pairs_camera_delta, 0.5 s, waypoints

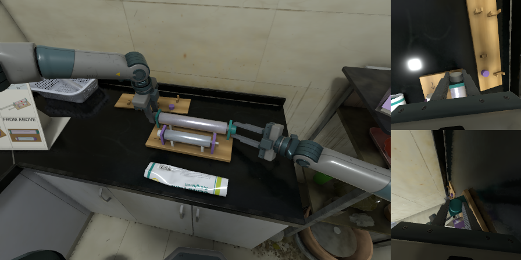R 165 0 714, -73 -29 61, -10 94 33, 39. L -179 -61 763, 1 52 86, 21 -84 50, 38. Base. Head 6 49. Camera 1365, 0 -66 -75

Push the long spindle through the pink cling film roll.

R: position x=-9 y=-1 z=+1 rotation rx=+0.0 ry=-0.2 rz=+0.0 grip=-38 | L: position x=+6 y=+1 z=-1 rotation rx=-0.1 ry=+0.2 rz=-0.4 grip=-38 | base forward=+0 left=+0 turn_left=+0.0
